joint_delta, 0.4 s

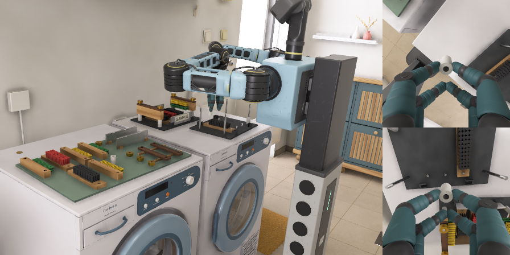R joints 93 41 -85 81 -89 97 131, 547 -220 1016, 0 0 -100, 0 100 0, 13, tips 19 -14 130, 19 14 131, -19 7 127, -19 -5 127. L joints 88 23 -80 113 -88 100 45, 367 16 1016, 0 0 -100, 71 -71 0, 13, tips 18 14 130, 19 -15 131, -19 -5 128, -19 6 128. Torso joints 700. Base. Camera -498 1318 1420, 57 -76 -30, -78 -62 6

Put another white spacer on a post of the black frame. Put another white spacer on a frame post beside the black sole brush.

R501498500500500501502487t500513495i500478490m500489494r500510494 L499503501502500500499487t500486494i500522490m500513493r500487493 B500410499
